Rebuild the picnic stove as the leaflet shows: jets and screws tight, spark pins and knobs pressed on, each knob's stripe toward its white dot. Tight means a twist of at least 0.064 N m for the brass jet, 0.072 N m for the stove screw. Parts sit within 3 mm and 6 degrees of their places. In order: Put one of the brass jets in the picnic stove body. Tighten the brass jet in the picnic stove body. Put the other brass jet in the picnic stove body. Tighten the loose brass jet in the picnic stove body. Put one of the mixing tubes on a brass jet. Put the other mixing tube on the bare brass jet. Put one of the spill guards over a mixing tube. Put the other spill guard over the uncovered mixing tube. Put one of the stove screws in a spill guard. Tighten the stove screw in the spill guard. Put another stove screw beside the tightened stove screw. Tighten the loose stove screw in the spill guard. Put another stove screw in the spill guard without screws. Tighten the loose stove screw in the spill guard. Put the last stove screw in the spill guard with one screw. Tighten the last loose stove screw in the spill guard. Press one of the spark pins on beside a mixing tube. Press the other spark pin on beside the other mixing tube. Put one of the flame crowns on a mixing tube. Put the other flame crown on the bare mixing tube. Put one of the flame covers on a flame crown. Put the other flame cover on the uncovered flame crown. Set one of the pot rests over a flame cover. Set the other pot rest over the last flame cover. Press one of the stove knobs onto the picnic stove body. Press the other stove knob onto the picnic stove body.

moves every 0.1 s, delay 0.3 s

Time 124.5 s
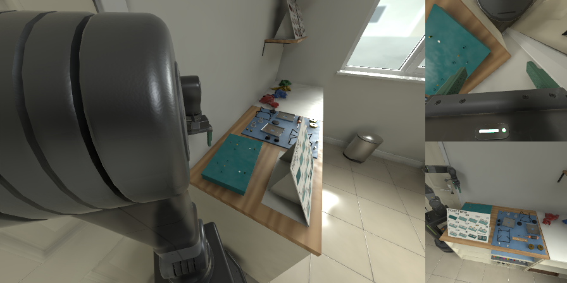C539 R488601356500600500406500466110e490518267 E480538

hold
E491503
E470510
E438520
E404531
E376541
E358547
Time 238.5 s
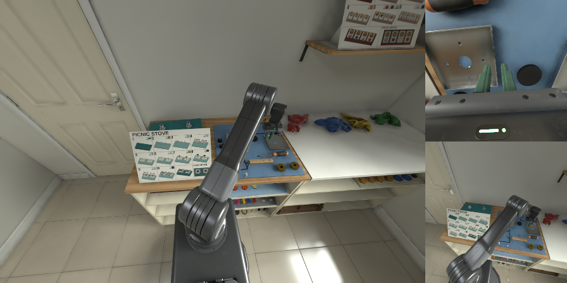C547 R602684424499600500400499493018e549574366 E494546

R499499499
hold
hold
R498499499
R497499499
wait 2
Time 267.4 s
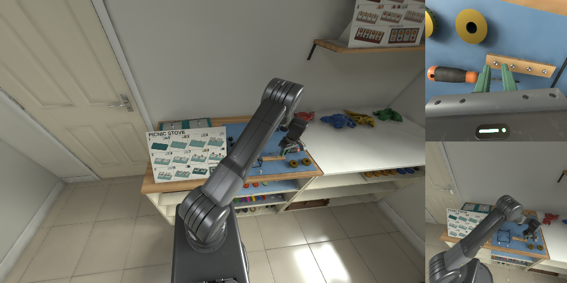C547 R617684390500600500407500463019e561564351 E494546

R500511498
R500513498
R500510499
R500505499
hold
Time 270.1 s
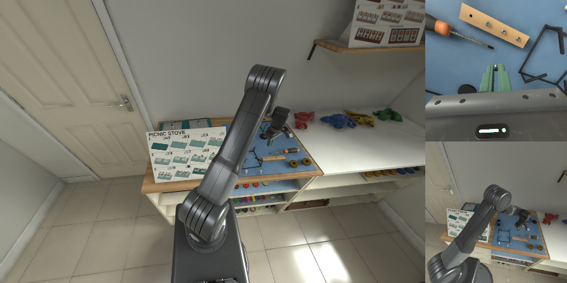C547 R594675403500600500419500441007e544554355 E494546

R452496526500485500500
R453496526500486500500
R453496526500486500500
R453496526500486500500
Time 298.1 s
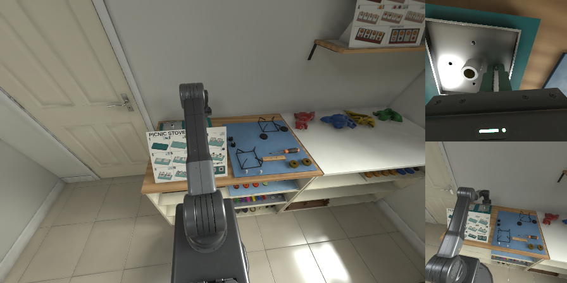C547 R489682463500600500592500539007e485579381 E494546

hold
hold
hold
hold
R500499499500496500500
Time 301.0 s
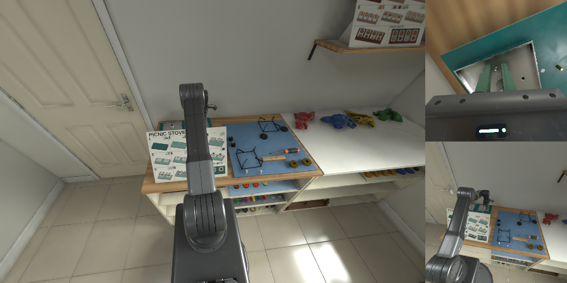C547 R489682463500600500502500400017e485579381 E494546

R500499499501442500500
R500499499500445500483
R500499499500465500500
hold
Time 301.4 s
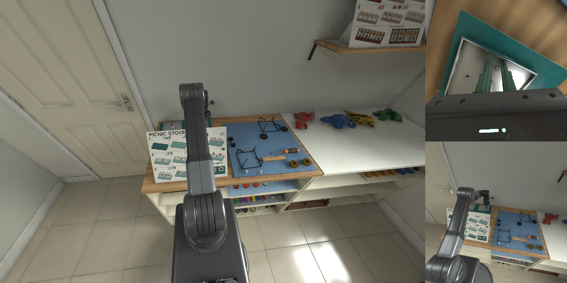C547 R489682463500600500569500428017e485579381 E494546

R500499499
R500499499500504500500
R500499499500524500500
R500499499500545500500
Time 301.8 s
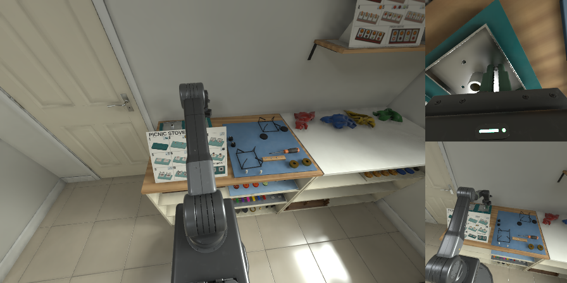C547 R489682463500600500596500473007e485579381 E494546

R500499499500556500500
R500499499500558500500
R500499499500558500500
R500499499500558500500
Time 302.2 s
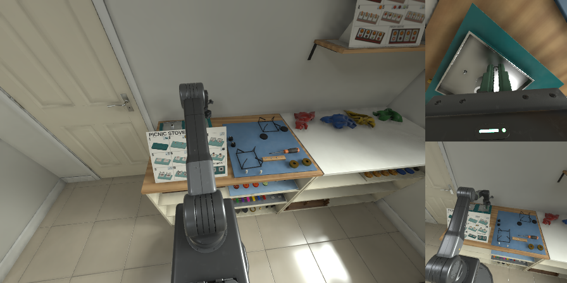C547 R489682463500600500581500442007e485579381 E494546

R500499499500558500500
R500499499500559500500
R500499498500559500500
R500499498500558500500
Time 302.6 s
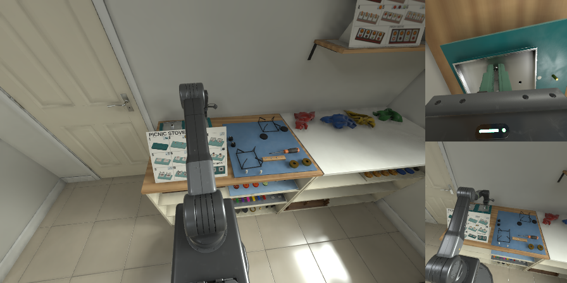C547 R489682463500600500499500400007e485579381 E494546

R500499498500558501500
R500499498500558501500
R500499498500558500500
R500499498499558500500
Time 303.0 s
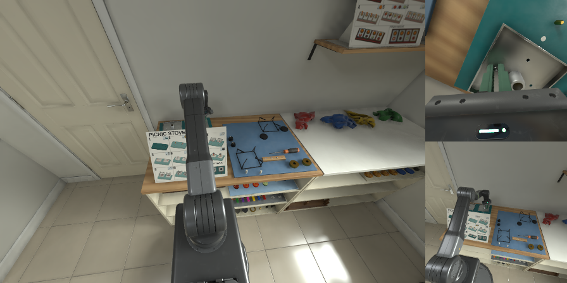C547 R489682463500600500431500428007e485579381 E494546

R500499498500558501500
R500499498500558501500
R500499498500559500500
R500499498499559500500
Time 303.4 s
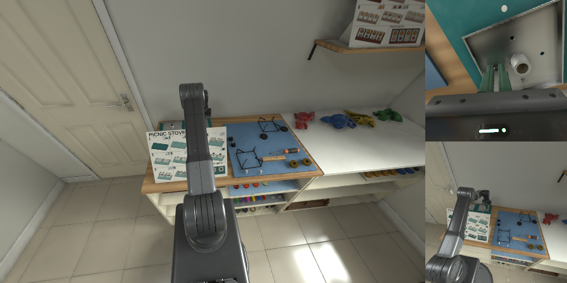C547 R489682463500600500401500516007e485579381 E494546

R500499498500558500500
R500499498500558501500
R500499499500558501500
R500499499500559500500
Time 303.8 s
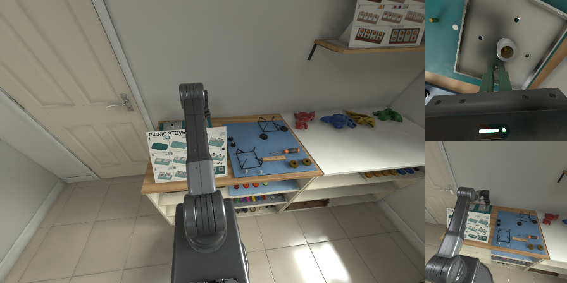C547 R489682463500600500448500586007e485579381 E494546

R500499499500559500500
R500499498500558500500
R500499498500558500500
R500499498500555500500
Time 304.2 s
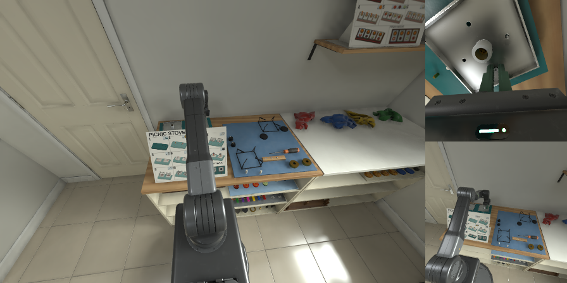C547 R489682463500600500531500595008e485579381 E494546

R499499499500535500500
R500499499500513500500
hold
hold
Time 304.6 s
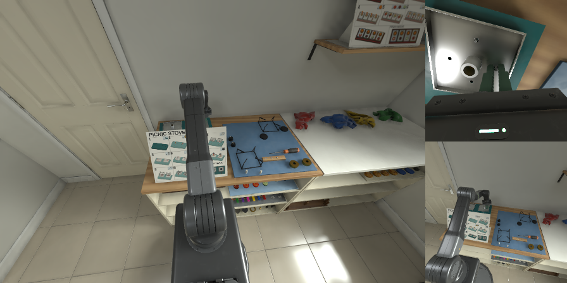C547 R489682463500600500590500544007e485579381 E494546

R500499499500500500514
R500499499500500500513
hold
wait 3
R500494499
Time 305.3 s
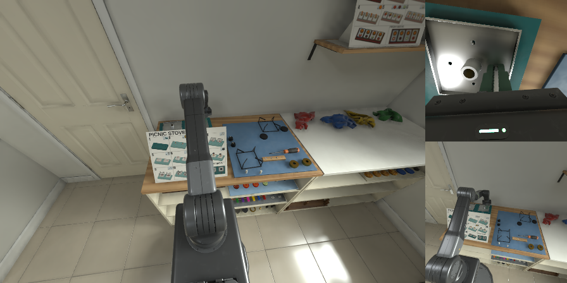C547 R489682463500600500592500540013e485579381 E494546

R500486499
R503475497500499500500
R509465493500497500500
R521466486500493500500
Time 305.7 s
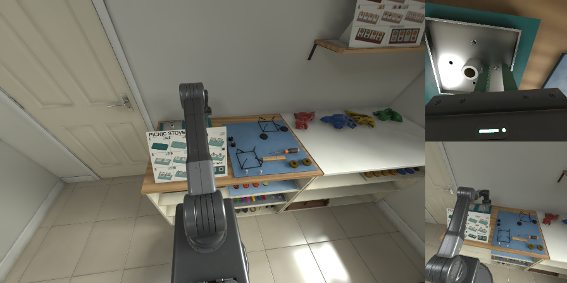C547 R489681463500600500592500540020e485579381 E494546

R535480477500487500500
R544494472500484500500
R547500470500483500500
R546502470500483500500
